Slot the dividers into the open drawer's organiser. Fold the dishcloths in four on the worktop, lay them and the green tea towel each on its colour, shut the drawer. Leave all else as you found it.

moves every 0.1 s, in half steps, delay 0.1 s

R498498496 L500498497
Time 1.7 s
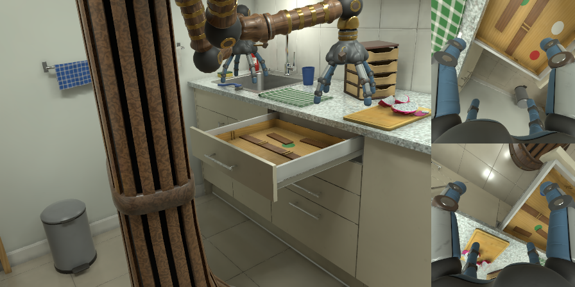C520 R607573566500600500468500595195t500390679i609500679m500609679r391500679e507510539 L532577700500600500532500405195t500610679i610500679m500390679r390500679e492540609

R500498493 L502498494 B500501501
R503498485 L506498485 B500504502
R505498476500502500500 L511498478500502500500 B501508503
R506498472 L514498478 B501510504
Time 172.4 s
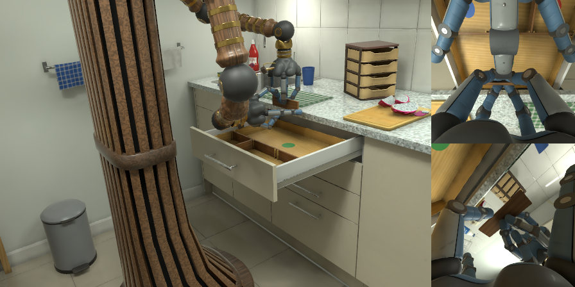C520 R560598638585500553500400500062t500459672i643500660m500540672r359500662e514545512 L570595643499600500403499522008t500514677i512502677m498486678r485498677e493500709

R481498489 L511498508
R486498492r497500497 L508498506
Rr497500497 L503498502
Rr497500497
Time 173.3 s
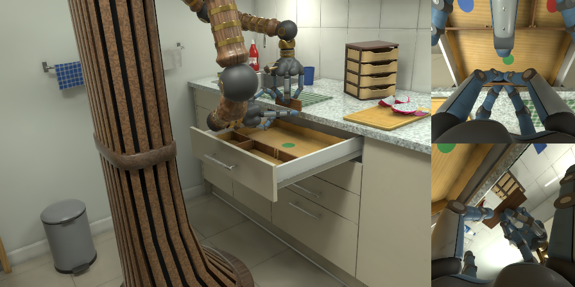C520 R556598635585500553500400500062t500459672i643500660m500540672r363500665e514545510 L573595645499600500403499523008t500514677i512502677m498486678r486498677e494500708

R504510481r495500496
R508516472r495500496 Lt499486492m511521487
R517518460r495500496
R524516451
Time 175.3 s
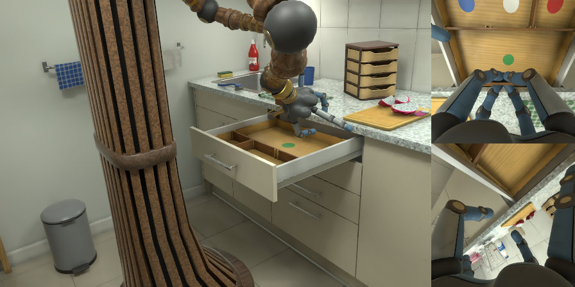C520 R590601579562569538558427536062t500459672i643500660m500540672r354500658e540506459 L573595645499600500402499521008t500514677i512502677m498486678r486498677e494500708

R528494456482500529500e550452492 L486500492498482499500t499486491
R528494458482500529500e556452499 L484502488500478500500t499486491
R526494462482500529500e554456505 L481506486500474500500t499486491
R523494462482500529500e552460511 L479506485500472500500t499486491
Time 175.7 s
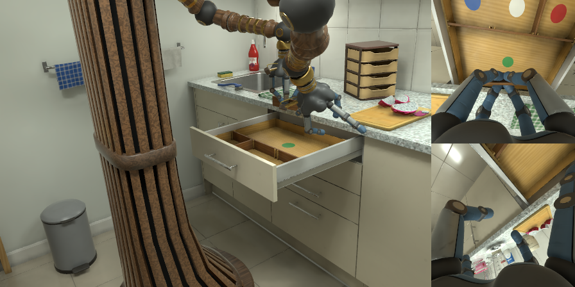C520 R596600569545585528572447545062t500459672i643500660m500540672r354500658e549495456 L570595643500600500400500508008t500514677i512502677m498486678r486498677e492503708

R522494464482502529500e549464514 L477506483500470500500t499486491
R520494465482502529500e541478518 L475506479501468498500t499486491
R518496469482500529500e532492521 L475506479501468498500t499486491
R515496473481500526500e528500523 L474506478500470500500t499486491
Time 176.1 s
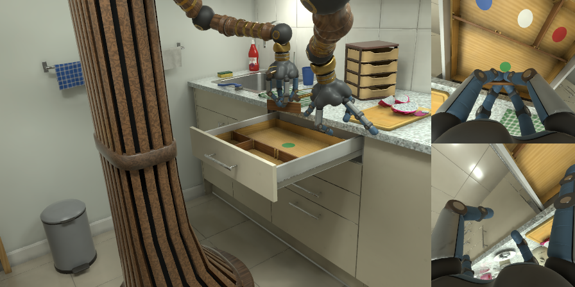C520 R601599560526595516581470550062t500459672i643500660m500540672r354500658e558488458 L566597639500600500401500485008t500514677i512502677m498486678r486498677e488508706

R513496479483500523500e521510525 L474508478500470500500t499486491m514521486
R510498483487500521500e512518524 L472508477500470500500t499486491
R507498488490500517500e509520522 L472506474500470500500t498486491
R503498492492500511500e507518520 L470506473500470500500t498486491
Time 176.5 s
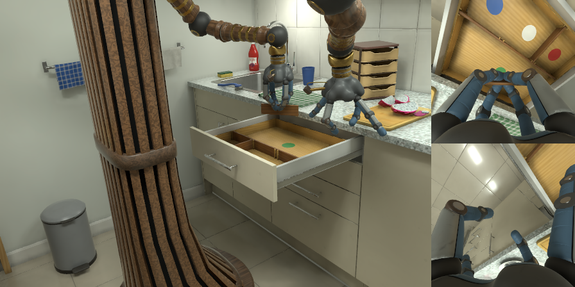C520 R604599555508600505585491553062t500459672i643500660m500540672r354500658e561489461 L561599634500600500407500463008t500514677i513502677m498486678r486498677e483514702

R501498496492500507500e503518517 L468508472500468500500t498486491
R500498497495500504500e498518513 L470508470500468500500t498486491
Re497514508 L470508470500470500500t498486491
L470508470500470500500t498486491
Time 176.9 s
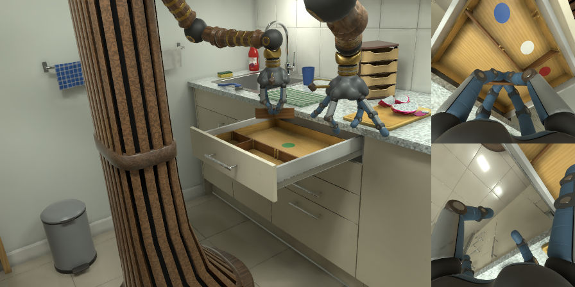C520 R604599553501600500585499553062t500459672i643500660m500540672r354500658e561493464 L555601628500600500419500441008t500514677i513502677m498486678r486498677e478521698

R497498500500500500500 L470510470501470498500t498486491
L470512470501470498500t498486491e480526473
L471512472500470500500t498486491e480524473
L471514472500470500500t498486491e478526469
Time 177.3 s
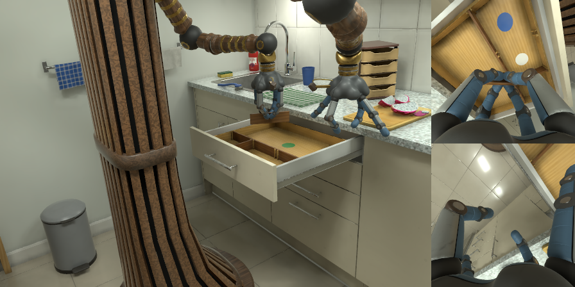C520 R604599553501600500585499553062t500459672i643500660m500540672r354500658e561494464 L549603621500600501435501424008t500514677i513502677m498486678r486498677e472527692

L471516472500468500500t498486491e476528468
L471518472500468500500t498486491
L473520473500470500500t498486491
L477520473500472500500t498486491
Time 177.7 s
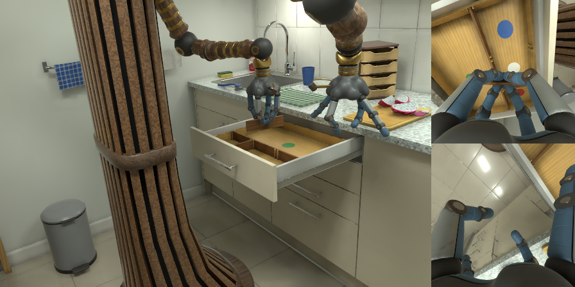C520 R604599553501600500585499553062t500459672i643500660m500540672r354500658e561494464 L543607615500600500455500411008t500514677i513502677m498486678r486498677e466533685

L479524477500476500500t498486491
L483528483501480498500t498486491
L487532488501486498500t498485491
L490532490500492500500t498485491e495506486
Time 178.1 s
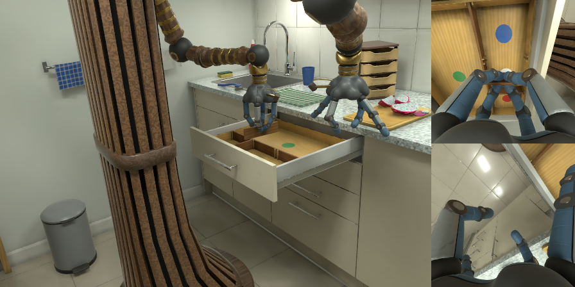C520 R604599553501600500585499553062t500459672i643500660m500540672r354500658e561494464 L539613610500600501473501404008t500514677i513502677m498486678r486498677e461538678

L492524494500496500500t498485491e500502493
L495516496t498485491
L496506499t498485491
Lt498485491
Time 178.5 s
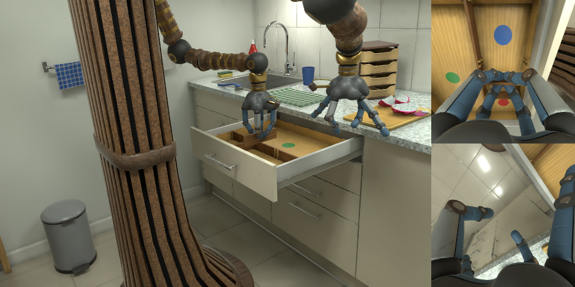C520 R604599553501600500585499553062t500459672i643500660m500540672r354500658e561494464 L538618608500600501477501403008t500514677i513502677m498486678r486498677e460539676

Lt498485491
Lt498485491
Lt498485491
Lt498485491
L497502500t498485491
L498508499499498502500t498485491
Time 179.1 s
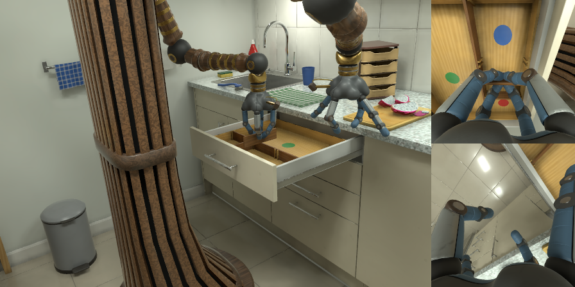C520 R604599553501600500585499553062t500459672i643500660m500540672r354500658e561494464 L538619608500600501477501403008t500514677i513502677m498486678r486498677e460539676

L500512497496498502500t498485490
L501516498495498504500t498485490
L502518501496498505500t498485490
L500520500495498506500t498485491
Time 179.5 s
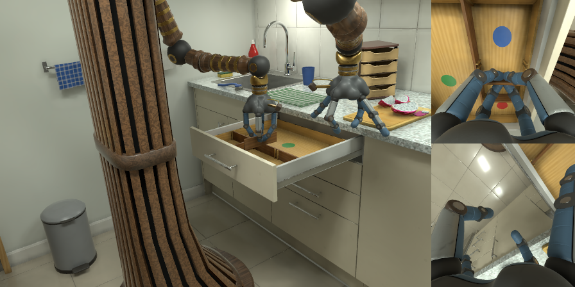C520 R604599553501600500585499553062t500459672i643500660m500540672r354500658e561494464 L538622608497600498478498402008t500514677i513502677m498486678r486498677e460540675

L501516498496498505500t498485491
L500514500498498503500t498485491
L500508500t498485491
Lt498485490
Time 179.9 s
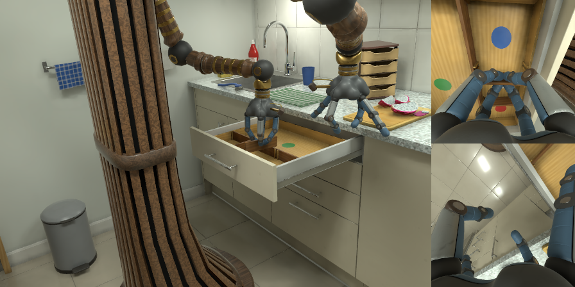C520 R604599553501600500585499553062t500459672i643500660m500540672r354500658e561494464 L539626607493600496480495402008t500514677i513502677m498486678r486498677e461540672

L497498500498500499500t498485490
Lt498485490
Lt498485491
L497500500t498485491
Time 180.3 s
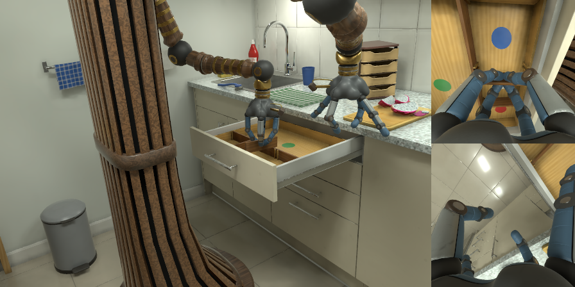C520 R604599553501600500585499553062t500459672i643500660m500540672r354500658e561494464 L539626607493600495480494402008t500514677i513502677m498486678r486498677e461540672

Lt498485491
L497502500t498485490
L497504500t498485490
L497504500t498485490
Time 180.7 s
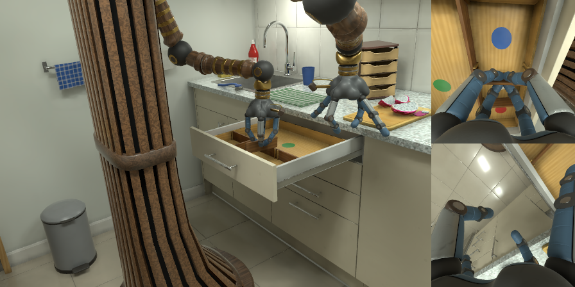C520 R604599553501600500585499553062t500459672i643500660m500540672r354500658e561494464 L539627607493600495480494402008t500514677i513502677m498486678r486498677e461540672

L496504502t498485491
L496506502t498485491
L497506500t498485491
L497504500t498485490
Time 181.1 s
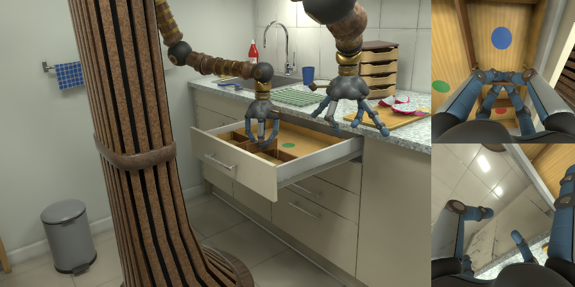C520 R604599553501600500585499553062t500459672i643500660m500540672r354500658e561494464 L539628607493600495480494402008t500514677i513502677m498486678r486498677e460541672

L497504500500502500500t498485490
L497506500t498485490
L497506500500500500500t498485491
L497504500t498485491
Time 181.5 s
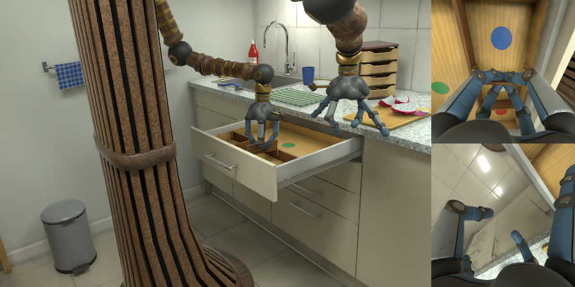C520 R604599553501600500585499553062t500459672i643500660m500540672r354500658e561494464 L539629607493600495479494402008t500514677i513502677m498486678r486498677e461541671

L497504500t498485491e509496502
L497504500t498485490m513522485
Lt498485490
Lt498485490
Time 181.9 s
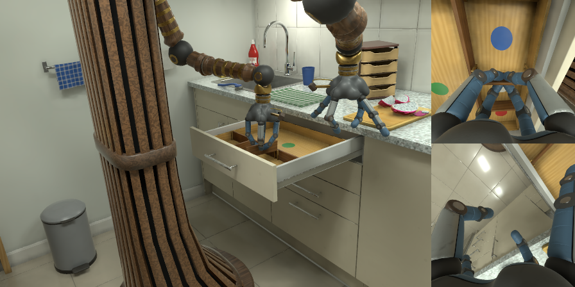C520 R604599553501600500585499553062t500459672i643500660m500540672r354500658e561493464 L539631607493600496479494402008t500514677i512502677m498486678r486498677e461540671

L497500500t498485490
Lt498485490
Lt498485490
Lt498485491
Lt498485491
L498498503t498485490
L499498504t498485490
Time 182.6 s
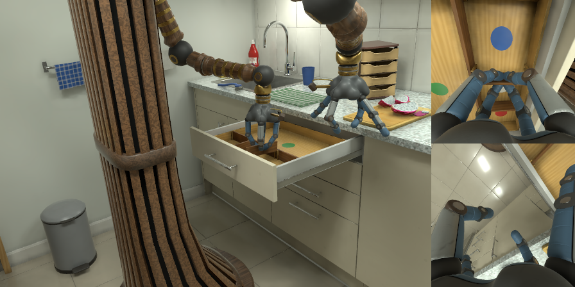C520 R604599553501600500585499553062t500459672i643500660m500540672r354500658e561494464 L539631607493600495479494402008t500514677i512502677m498486678r486498677e461540671

L500498503t498485490
Lt498485491
L499498502501500498500t498485491
L499500502502500497500t498485490
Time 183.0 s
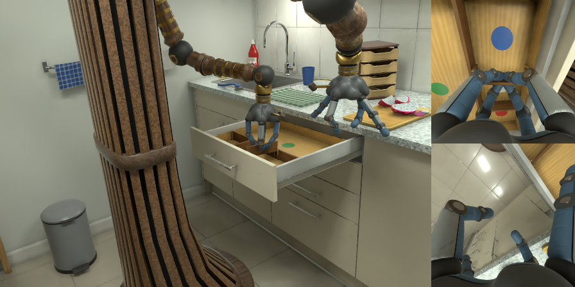C520 R604599553501600500585499553062t500459672i643500660m500540672r354500658e561494464 L539631607493600495479494402008t500514677i512502677m498486678r486498677e462540671

L497500500502500497500t498484490
L496500502504500495500t498484490
L496500502t498485490
L497502500501500496500t498485490
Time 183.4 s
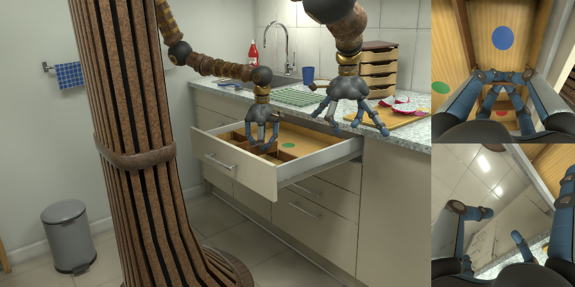C520 R604599553501600500585499553062t500459672i643500660m500540672r354500658e561494464 L539631607495600498479497402008t500514677i513502677m498486678r486498677e461540671

L496502499502500494500t498485490
L496502499t498485490
L496502499502500497500t498485491
L496502499502500497500t498485491
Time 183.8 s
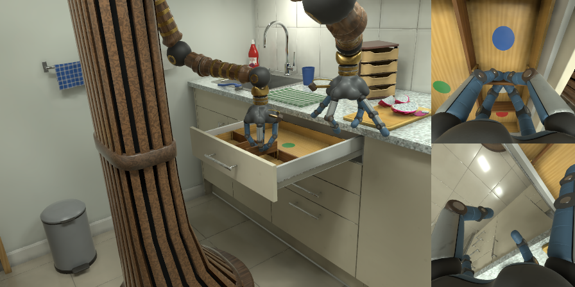C520 R604599553501600500585499553062t500459672i643500660m500540672r354500658e561494464 L539632607498600499479498402008t500514677i512502677m498486678r486498677e460541671

L496502499504500495500t498485491
L496502499t498484490
L497504500502502497500t498484490
L497506500t498484490
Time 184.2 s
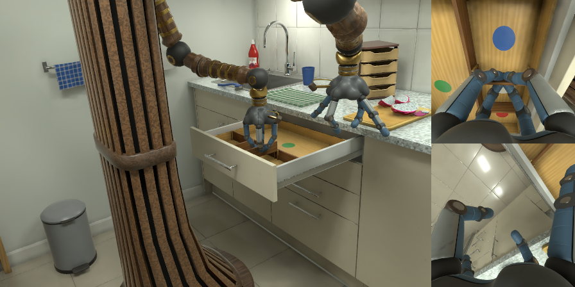C520 R604599553501600500585499553062t500459672i643500660m500540672r354500658e561494464 L539633607501600501479501402008t500514677i512502677m498486678r486498677e459541671

L497506500t498484490
L497508500t498484490
L497508500t498484490
L497506500t498484490
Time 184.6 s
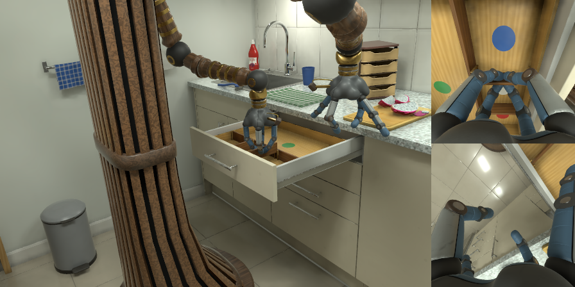C520 R604599553501600500585499553062t500459672i643500660m500540672r354500658e561494464 L539634607501600501479501402008t500514677i512502677m498486678r486498677e459541671

L497504500t498484490
Lt498484490
Lt498484490
Lt498484490
Lt498484490
Lt498484490
Lt498484490
Lt498484490
L497500500t498484490
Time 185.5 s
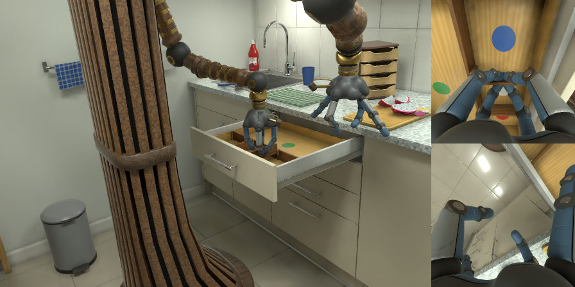C520 R604599553501600500585499553062t500459672i643500660m500540672r354500658e561494464 L539635607501600501479501402008t500514677i512502677m498486678r486498677e459541671

L496502502t498484490
L497504500498498499500t498484490
L497504500t498484490
L497504500t498484490
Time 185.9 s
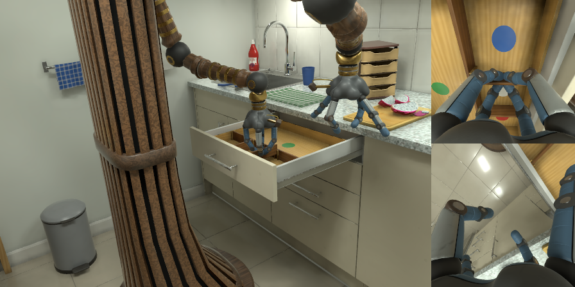C520 R604599553501600500585499553062t500459672i643500660m500540672r354500658e561494464 L538636607501600501479501402008t500514677i513502677m498486678r486498677e458541670

L497506500t498484490
L497506500t498484490
L497506500t498484490
L497506500t498484490
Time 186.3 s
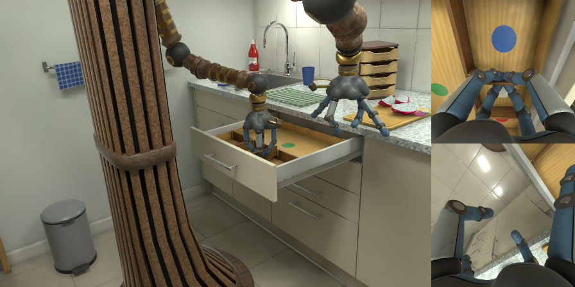C520 R604599553501600500585499553062t500459672i643500660m500540672r354500658e561494464 L538638607502600501479501402008t500514677i513502677m498486678r486498677e458541670

L497506500t498484490
L497504500t498484490
L497504500t498484490
L497506500t498484490
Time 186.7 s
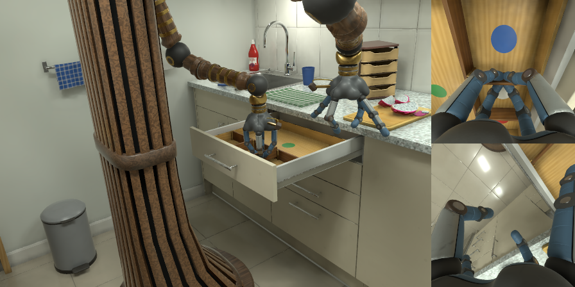C520 R604599553501600500585499553062t500459672i643500660m500540672r354500658e561494464 L538639607501600501479501402008t500514677i512502677m498486678r486498677e458542669

L497506500t498484490
L497506500t498484490
L497506500t498484490e506498502
L497504500t498484490
